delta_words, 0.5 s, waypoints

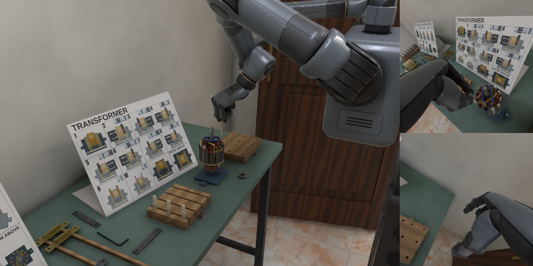R 210 387 1471, 0 100 0, -81 0 59, 50, tips 16 1 124, 28 91 126, 6 44 75, -13 40 66. L 70 463 1106, -6 97 25, 90 -5 42, 0, tips 16 -36 124, 24 -51 125, 6 -45 64, -14 -42 56. Base. Camera 704, 0 42 91, 100 0 0

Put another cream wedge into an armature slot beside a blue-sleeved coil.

R right 0 close 1t500500500i500500500m500500500r500500500 L right 8 down 21 away 19 cw 6t501492497i499509496m500500500r500501501 B500500500
